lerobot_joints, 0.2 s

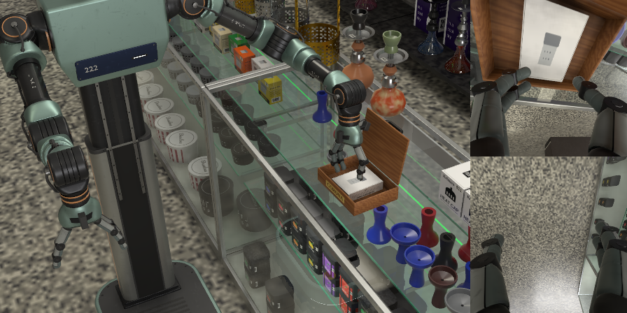R joints 58 0 58 0 -116 -90, 657 -236 1190, 0 0 -100, 0 100 0, 126, tips 0 -75 146, 12 74 147, -12 74 147. L joints 1 54 81 -121 78 6, 453 542 1000, 16 -8 -98, 96 25 13, 60, tips 0 44 146, 12 -33 147, -12 -34 147. Torso joints 912. Camera 1886 -327 2253, -77 28 -58, 39 92 -7
{"right_j1.pos": 57.6, "right_j2.pos": 0.0, "right_j3.pos": 58.3, "right_j4.pos": -0.1, "right_j5.pos": -115.9, "right_j6.pos": -90.0, "right_grip.pos": 100, "right_thumb_x.pos": 0.0, "right_thumb_y.pos": -74.9, "right_thumb_z.pos": 145.6, "right_index_x.pos": 11.5, "right_index_y.pos": 73.6, "right_index_z.pos": 146.7, "right_middle_x.pos": -11.5, "right_middle_y.pos": 73.6, "right_middle_z.pos": 146.7, "left_j1.pos": 1.4, "left_j2.pos": 53.5, "left_j3.pos": 81.1, "left_j4.pos": -120.8, "left_j5.pos": 77.6, "left_j6.pos": 6.0, "left_grip.pos": 48, "left_thumb_x.pos": 0.0, "left_thumb_y.pos": 44.1, "left_thumb_z.pos": 145.6, "left_index_x.pos": 11.5, "left_index_y.pos": -33.0, "left_index_z.pos": 146.6, "left_middle_x.pos": -11.5, "left_middle_y.pos": -33.7, "left_middle_z.pos": 146.5, "t1.pos": 912.0}

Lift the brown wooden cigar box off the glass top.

{"right_j1.pos": 57.6, "right_j2.pos": 0.0, "right_j3.pos": 58.3, "right_j4.pos": -0.1, "right_j5.pos": -115.9, "right_j6.pos": -90.1, "right_grip.pos": 100, "right_thumb_x.pos": 0.0, "right_thumb_y.pos": -74.9, "right_thumb_z.pos": 145.6, "right_index_x.pos": 11.5, "right_index_y.pos": 73.6, "right_index_z.pos": 146.8, "right_middle_x.pos": -11.5, "right_middle_y.pos": 73.6, "right_middle_z.pos": 146.8, "left_j1.pos": -3.5, "left_j2.pos": 58.1, "left_j3.pos": 80.5, "left_j4.pos": -107.2, "left_j5.pos": 69.2, "left_j6.pos": 6.7, "left_grip.pos": 36, "left_thumb_x.pos": 0.0, "left_thumb_y.pos": 33.1, "left_thumb_z.pos": 145.6, "left_index_x.pos": 11.5, "left_index_y.pos": -28.0, "left_index_z.pos": 146.6, "left_middle_x.pos": -11.5, "left_middle_y.pos": -28.7, "left_middle_z.pos": 146.5, "t1.pos": 912.0}
